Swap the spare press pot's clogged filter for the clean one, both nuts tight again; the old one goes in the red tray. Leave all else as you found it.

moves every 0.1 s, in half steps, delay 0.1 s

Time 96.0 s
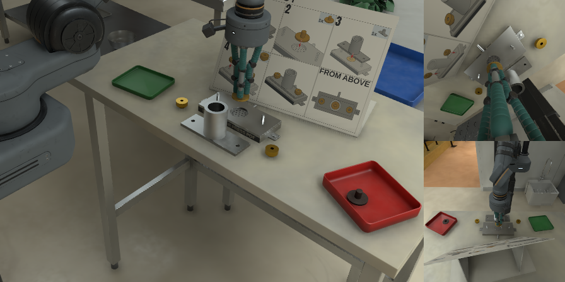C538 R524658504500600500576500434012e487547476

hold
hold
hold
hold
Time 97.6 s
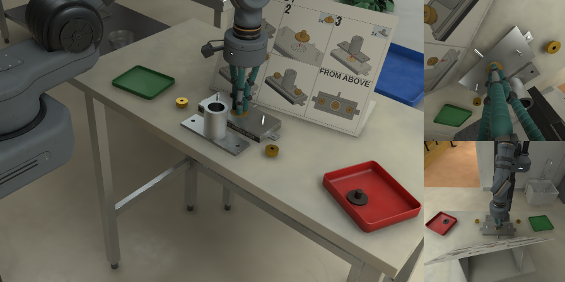C538 R524671503500600500575500434012e490554478

hold
hold
hold
hold
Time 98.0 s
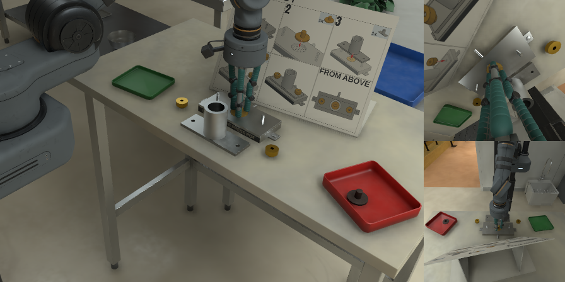C538 R524671503500600500575500434024e490555479

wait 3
R500484500
R500466500
R497442497e478470491
R492428490499500503540
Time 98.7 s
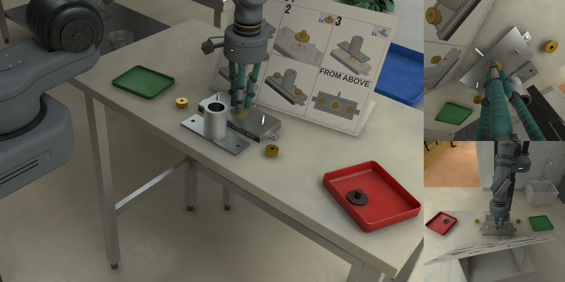C538 R524666503500600500575500434024e488550477

R479428476498498501540
R461442456500498500540
R446460437500500500538
R438478428
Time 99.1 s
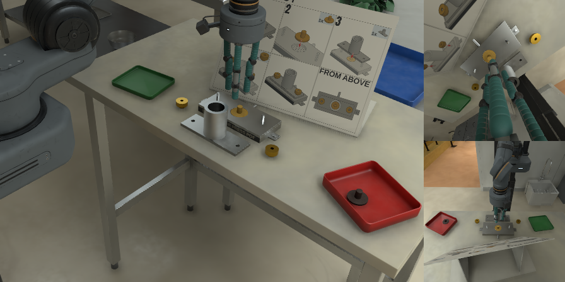C538 R518652497501600501576500435044e479538470

R449496442
R465506461
R483510481
R495506493
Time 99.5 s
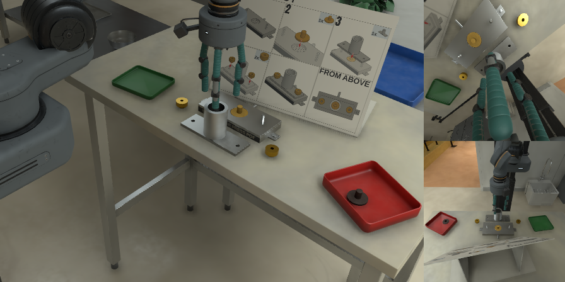C538 R509651486501600501576500435070e474533465

R499504498499500503500
hold
hold
hold
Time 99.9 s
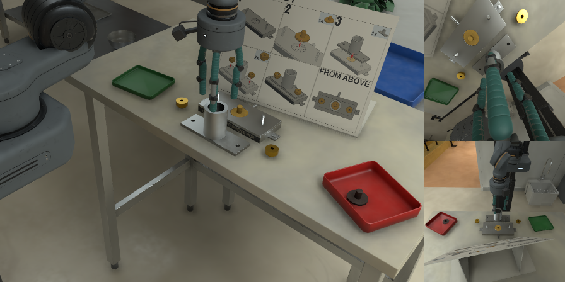C538 R508652485500600500576500435070e475533465

hold
R499514498
R499532498
R500554500
